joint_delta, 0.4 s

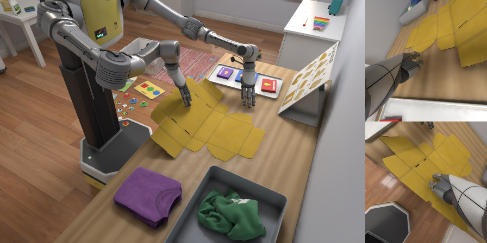R joints 76 32 -89 120 67 -79 101, 461 23 880, -52 -4 -85, 85 7 -52, 40, tips 30 104 101, 29 155 105, 5 166 110, -19 156 105. L joints 47 32 -28 53 72 -69 -53, 755 307 777, -5 7 -100, -49 87 9, 39, tips 30 -104 101, 29 -155 105, 5 -165 110, -19 -156 105. Torso joints 748. Base. Camera 1020 -849 1633, -36 64 -68, 87 49 0

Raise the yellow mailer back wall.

R435491408560242481582501t500500500i501500500 L501500500498500500498499t500500500i499500501m500500500r500500500 B500500500
